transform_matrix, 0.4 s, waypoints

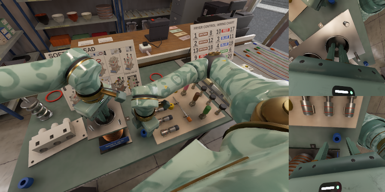R 320 -152 59, 0 0 -100, -100 -6 0, 57. L 404 -31 156, 1 1 -100, -55 84 0, 13. Base. Camera 150 -42 516, 54 -35 -76, -54 -84 0
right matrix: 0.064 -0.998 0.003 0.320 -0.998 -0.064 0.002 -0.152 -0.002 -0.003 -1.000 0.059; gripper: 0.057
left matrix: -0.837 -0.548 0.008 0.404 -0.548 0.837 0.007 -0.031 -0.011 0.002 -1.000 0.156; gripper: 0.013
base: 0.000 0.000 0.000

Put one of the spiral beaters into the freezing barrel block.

right matrix: 0.064 -0.998 0.003 0.320 -0.998 -0.064 0.002 -0.152 -0.002 -0.003 -1.000 0.060
left matrix: -0.837 -0.548 0.015 0.403 -0.548 0.837 0.003 -0.032 -0.014 -0.006 -1.000 0.152; gripper: 0.000
